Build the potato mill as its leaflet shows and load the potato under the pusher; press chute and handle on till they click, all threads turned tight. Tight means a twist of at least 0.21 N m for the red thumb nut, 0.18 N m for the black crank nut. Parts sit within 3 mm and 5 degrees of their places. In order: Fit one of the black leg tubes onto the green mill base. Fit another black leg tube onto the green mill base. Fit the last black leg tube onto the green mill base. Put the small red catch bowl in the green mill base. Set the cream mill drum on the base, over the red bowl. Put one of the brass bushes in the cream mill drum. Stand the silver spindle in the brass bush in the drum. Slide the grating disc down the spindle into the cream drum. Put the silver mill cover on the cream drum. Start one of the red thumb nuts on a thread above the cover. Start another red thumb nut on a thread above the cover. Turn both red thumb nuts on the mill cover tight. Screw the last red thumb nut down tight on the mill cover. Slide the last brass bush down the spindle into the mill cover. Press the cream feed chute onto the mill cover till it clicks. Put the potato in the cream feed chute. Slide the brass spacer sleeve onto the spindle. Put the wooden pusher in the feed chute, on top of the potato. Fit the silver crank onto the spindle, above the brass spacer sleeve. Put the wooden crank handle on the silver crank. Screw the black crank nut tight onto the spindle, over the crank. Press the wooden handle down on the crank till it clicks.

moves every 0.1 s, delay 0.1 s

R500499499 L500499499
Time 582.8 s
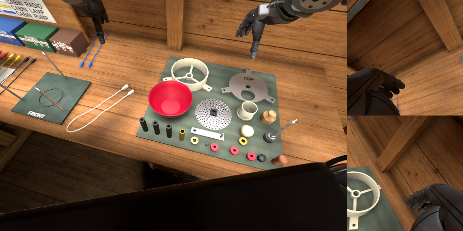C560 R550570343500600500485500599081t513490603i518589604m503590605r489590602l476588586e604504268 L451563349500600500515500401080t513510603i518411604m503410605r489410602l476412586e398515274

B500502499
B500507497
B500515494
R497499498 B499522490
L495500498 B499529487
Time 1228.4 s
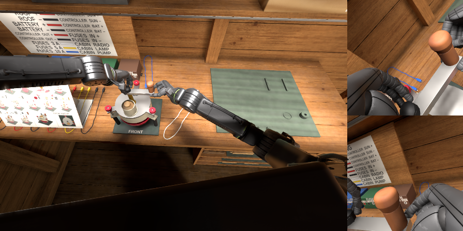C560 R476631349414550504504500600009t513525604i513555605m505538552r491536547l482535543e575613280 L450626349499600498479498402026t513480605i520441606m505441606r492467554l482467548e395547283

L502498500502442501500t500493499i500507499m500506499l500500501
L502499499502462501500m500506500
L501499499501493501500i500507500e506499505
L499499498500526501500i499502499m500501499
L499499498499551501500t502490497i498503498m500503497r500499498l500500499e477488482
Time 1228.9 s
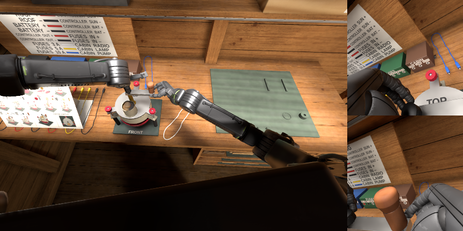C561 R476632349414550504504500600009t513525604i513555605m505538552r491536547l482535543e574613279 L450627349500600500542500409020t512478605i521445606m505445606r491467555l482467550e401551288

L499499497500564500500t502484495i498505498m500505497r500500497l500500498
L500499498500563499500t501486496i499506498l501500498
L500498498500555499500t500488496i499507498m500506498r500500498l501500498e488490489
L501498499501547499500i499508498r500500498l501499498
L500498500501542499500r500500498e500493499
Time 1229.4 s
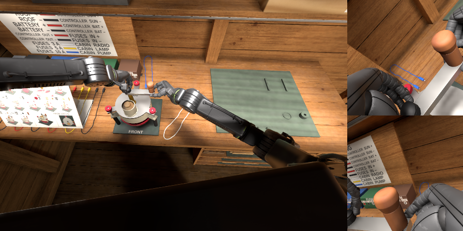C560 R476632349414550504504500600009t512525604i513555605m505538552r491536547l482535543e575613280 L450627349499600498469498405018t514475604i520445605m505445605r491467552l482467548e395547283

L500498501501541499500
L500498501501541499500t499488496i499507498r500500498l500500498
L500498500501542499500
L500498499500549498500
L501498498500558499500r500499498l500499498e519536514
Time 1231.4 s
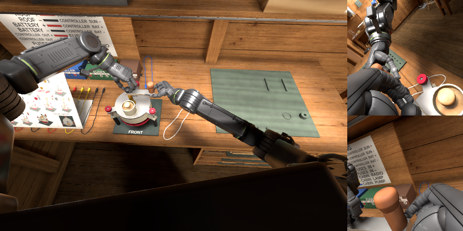C561 R476632349414550504504500600009t513525604i513555605m505538552r491536547l482535543e574613279 L450627349499600500401499515023t512479604i520444605m505443605r492465547l482465543e404563289

L500498498501439498500e472469479
L502498498501447498500
L502498498501453498500
Rt503530487i506469484 L502498497501457498500m500501500e503467502
L502498497501459498500i500501500
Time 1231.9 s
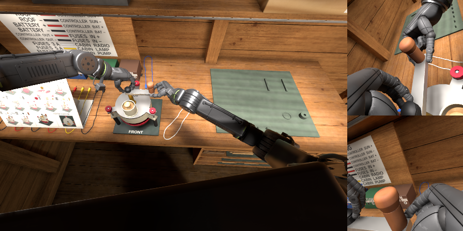C560 R476632349414550504504500600009t513525604i513555605m505538552r491536547l482535543e575613280 L450627350498600499427498432024t512478604i521442605m505442605r492465547l482465543e394547282

L502498497501460499500
L501498499501457499500
L501498500501448500500
L501498501502439500500e514520514
L501498501502432500500
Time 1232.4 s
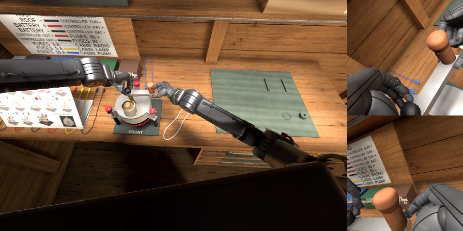C560 R476632349414550504504500600009t512524604i513554605m505538552r491536547l482535543e575614280 L450627349500600498482498402023t512479604i521443605m505443605r492465547l482465543e395551283

L501498500502436501500t500496500i499502500r500501508l500502507e533509526
L501498500502455501500i499504500e529501522
L501499499501482501500t501500500m500499500
L500499498500517501500t501496499i499501500m500502500e495491496
L499499498499544501500t502490497i499502499m500504498r500500499l501500499
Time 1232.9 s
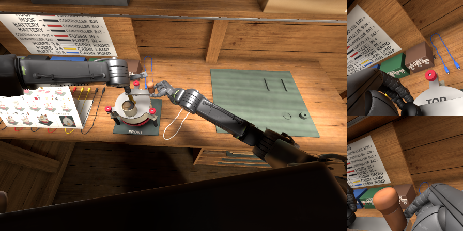C561 R476632349414550504504500600009t512524604i513554605m505538552r491536547l482535543e574613280 L450626349500600500544500410022t512479605i520445605m505443605r492466555l482467550e401551288

L499499498500561500500t501485496i499504499m500507498r500500497l501500498e474486479
L499499498500565500500t500487496m500505498
L499498498501557499500t499488497i500506499m500506499r500500498l501500498
L500498499501548499500i500506498m500506498r500500498l501500498
L501498500501541499500r500500498e504483501
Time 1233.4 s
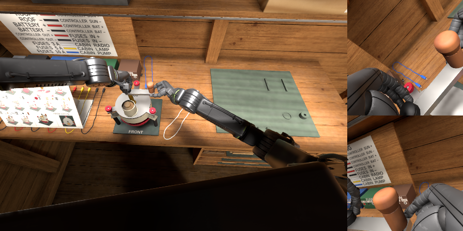C560 R476632349414550504504500600009t512524604i513554605m505538552r491536547l482535543e575613280 L451627349499600499473498404019t514475604i520444605m505444605r492466552l483467548e395546283

L500498501501538499500r500500498l500500498
L500498501501537499500
L500498501501538499500i499505499r500500498l500500498
L500498499500541499500
L500498499500549499500
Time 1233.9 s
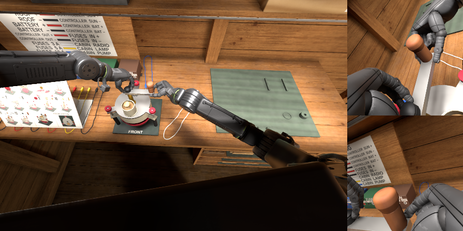C560 R476631349414550504504500600009t512524604i513554605m505538552r491536547l482535543e575613280 L450626349498600499422498438019t513476604i520445605m505444605r492466549l483467545e393551282

L501498499500558498500t499488497r499499499l500499499e520537514
L502498499500565498500
L503498498500567498500t499491498i499505499m500505499r500499499
L503498498499551498500t499497499i500502499m500502499r501500500
L502498497499528499500t500501500i500499500m500500499r501501501l500501500
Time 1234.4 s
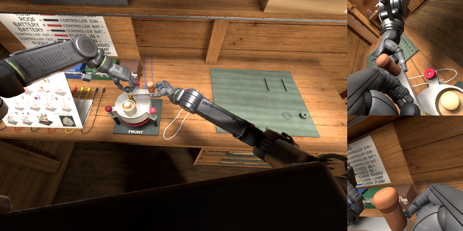C560 R476632349414550504504500600009t512524604i513554605m505538552r491536547l482535543e575613280 L450627350499600501401499517019t513476604i520444605m505444605r492466548l482466543e406563290

L501498497499493500500t500501500m500499500e497497498
L500499497500463501500i500498500m500498500
L499499497500442500500m500499500e459484473
L499499498501434500500
Rt505530486 L501498498501438499500
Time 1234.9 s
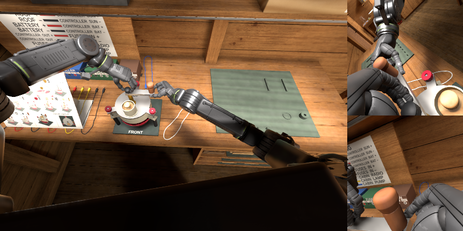C560 R476632349414550504504500600009t512524604i513554605m505538552r491536547l482535543e575613280 L450627350498600500401498488023t513478605i520442605m505442605r493467549l482467544e397559284

Re500499502 L502498498501447498500i500501500m500501500e488464491
L503498498501454498500
L502498498501458498500e511453506
L502498497500462499500e508471504
L502498497500464498500t500500499e499499499
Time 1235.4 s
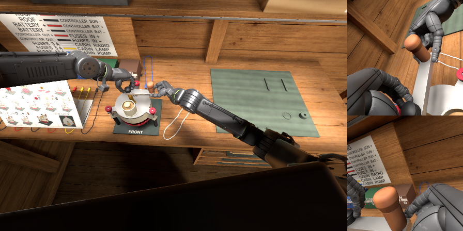C560 R476632349414550504504500600009t513524604i513554605m505538552r491536547l482535543e575613280 L450627350498600500431498428022t513478605i520442605m505443605r493467549l482467544e395545283

L501498498501464499500
L500499500501456500500
L500498500502445500500
L501498501502436500500e519518517
L501498501502432501500t500502501m501500500r499500503l500500503e531511525
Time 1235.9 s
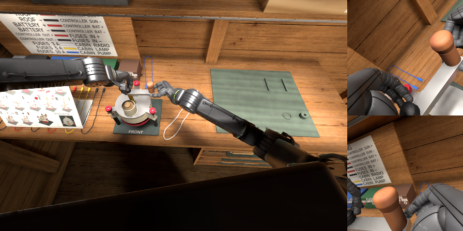C560 R476632349414550504504500600009t513524604i513554605m505538552r491536547l482535543e575613280 L450627349500600498492498400023t513478604i520442605m505442605r493467549l482467544e396550284

L501498500502445501500t500498501i500504500r499500507l500500507
L501498499501467501500
L501499498500500501500t500495500i500504500
L500499498500532501500t500496499i499501500m499502500r500499501l500500501e484493488
L499499498500554500500t501492498i499503499m499504499r500499498l500500498
